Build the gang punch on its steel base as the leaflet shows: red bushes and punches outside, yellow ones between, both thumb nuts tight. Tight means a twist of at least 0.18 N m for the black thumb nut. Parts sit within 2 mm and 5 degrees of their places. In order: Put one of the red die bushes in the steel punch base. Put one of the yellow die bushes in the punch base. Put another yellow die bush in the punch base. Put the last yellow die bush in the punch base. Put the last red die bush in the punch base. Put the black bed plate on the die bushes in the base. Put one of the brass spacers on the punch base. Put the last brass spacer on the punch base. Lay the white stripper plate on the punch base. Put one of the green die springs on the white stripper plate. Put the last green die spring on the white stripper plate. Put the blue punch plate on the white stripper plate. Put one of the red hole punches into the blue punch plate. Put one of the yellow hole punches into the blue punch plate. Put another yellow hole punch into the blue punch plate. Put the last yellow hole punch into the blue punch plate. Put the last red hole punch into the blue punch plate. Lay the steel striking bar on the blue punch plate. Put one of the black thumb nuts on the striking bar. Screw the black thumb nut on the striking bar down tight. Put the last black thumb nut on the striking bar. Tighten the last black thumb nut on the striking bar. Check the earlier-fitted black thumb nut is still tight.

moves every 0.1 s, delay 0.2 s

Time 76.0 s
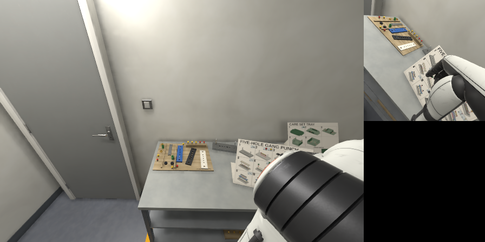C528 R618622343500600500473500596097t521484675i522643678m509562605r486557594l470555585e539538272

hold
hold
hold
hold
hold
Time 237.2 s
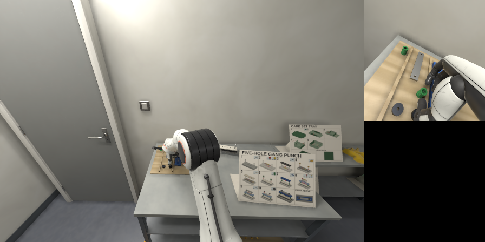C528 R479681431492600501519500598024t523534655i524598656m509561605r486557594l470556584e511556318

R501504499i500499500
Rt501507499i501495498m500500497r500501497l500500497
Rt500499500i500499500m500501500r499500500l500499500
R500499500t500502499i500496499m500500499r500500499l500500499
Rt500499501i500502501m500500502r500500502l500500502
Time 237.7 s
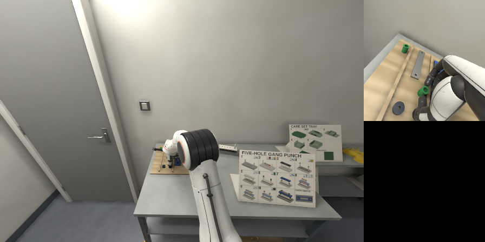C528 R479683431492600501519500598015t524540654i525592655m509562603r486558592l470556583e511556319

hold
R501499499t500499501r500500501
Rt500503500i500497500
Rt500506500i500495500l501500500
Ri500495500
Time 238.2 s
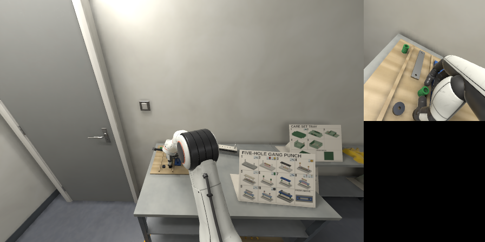C528 R479683431492600501519500598017t524540655i525594656m509562605r486557594l469556585e511557319

Ri500495500
Ri500495500
Rt500501500i501495500
Rt500503500i500499500
Rt500500499i500499499r500500499
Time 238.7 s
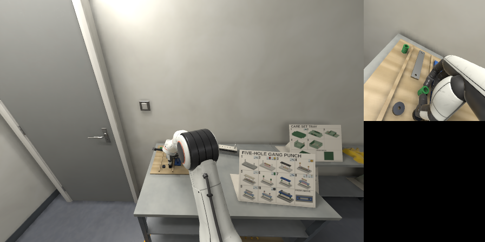C528 R479683431492600501519500598007t524545655i525586657m509562605r486557594l470556585e511557319

Rt501502498i501497498m500500496r500500496l500500497
Rl501500496
Rt500503499i500496499m500500495r500500496
Rm500500495r500500496l501501496
Rm500500496r500500496
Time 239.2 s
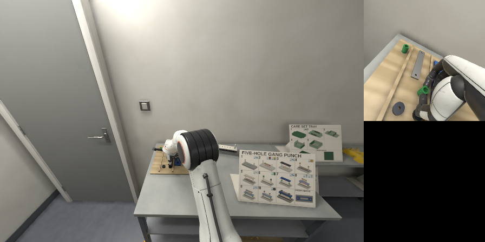C528 R479683431492600501519500598006t525546654i526585656m509562601r486557590l470556581e511557319

Rt501504499m500500496r500501496l500501497
Ri501496498m500500496r500501496l500501497
hold
R501497499m500501497r499501497l500501498
R501493499
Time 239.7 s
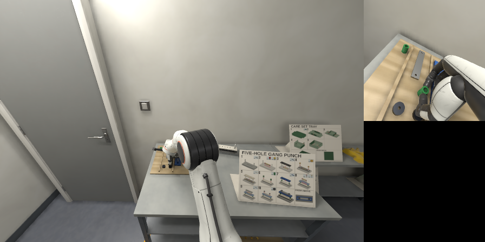C528 R479683431492600501519500598006t524546654i525584656m509562594r486558584l470558576e511557319

R501487499r499502499l500501499
R503481500
R513473503
R526468505
R538472507500500500500
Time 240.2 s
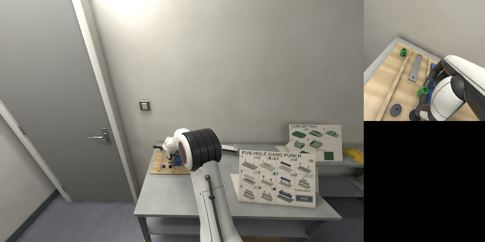C528 R480677431492600502519500598006t524546654i526584656m509563592r485560582l469559574e512555317

R546479509
R549485510500501500500
R549487510
R550489510
R551490510
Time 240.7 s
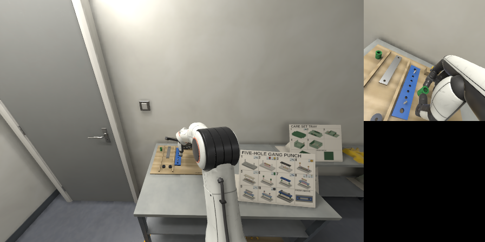C528 R503665436492600502520500598006t524546654i526584656m509563592r485560582l469559574e521550313

R551492510501501499500
R550493509
R550493510
R551492510500501500500
R551493510
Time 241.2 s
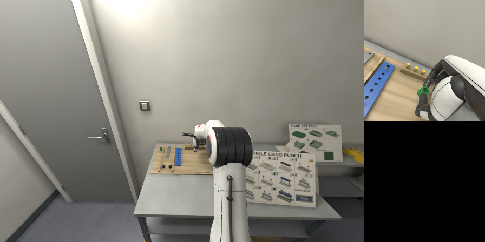C528 R531661442492600502520499598006t524546654i526584656m509563592r485560582l469559574e530551314

R551494510501501499500
R551494510
R550494510
R551494510
R550495509501501500500
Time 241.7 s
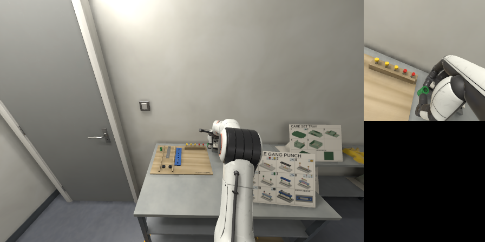C528 R559658448492600503521499598006t524546654i526584656m509563592r485560582l469559574e540555319

R551495510
R549495510501501499500
R549496510
R550496510501501499500
R550497510
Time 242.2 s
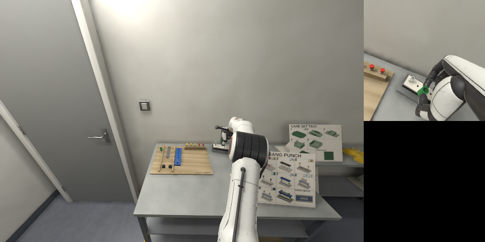C528 R587656454492600503522499597006t524546654i526584656m509563592r485560582l469559574e551563326

R549498509501501500500
R546502509
R540506508
R524511504501501499500
R510512501
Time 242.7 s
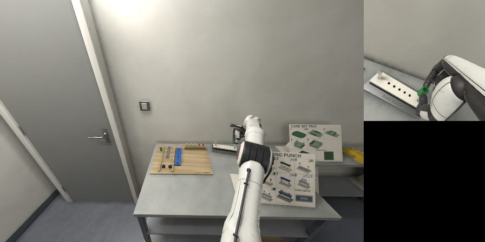C528 R613656460492600503523499597006t524546654i526584656m509563592r485560582l469559574e564579334

R501507500
hold
hold
hold
hold
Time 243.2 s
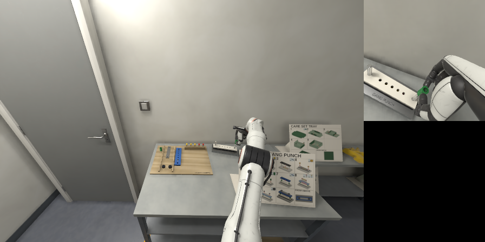C528 R618661461492600503524499597006t524546654i526584656m509563592r485560582l469559574e568586336

hold
R498498499
R497498499
hold
R499498498
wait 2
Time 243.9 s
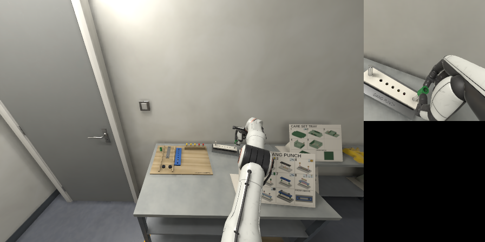C528 R617661461493600503524498597006t524546654i526584656m509563592r485560582l469559574e568585336

R500500498500500501500
R500501498
R500501498
R499501499
hold
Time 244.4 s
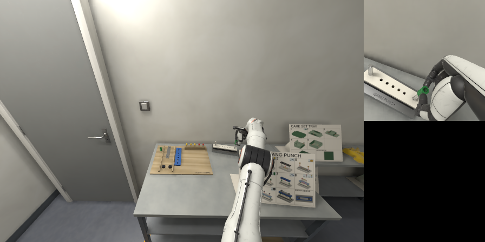C528 R617661461492600503524499597006t524546654i526584656m509563592r485560582l469559574e568585336

R499500500
R499500499
R498501498
R499500497
R500500497
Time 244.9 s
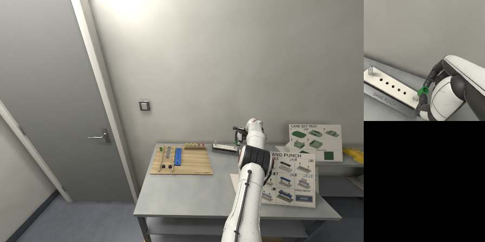C528 R617662461492600503524499597006t524546654i526584656m509563592r485560582l469559574e568586336

R501500498
R500500499
R499501500
hold
R499500499
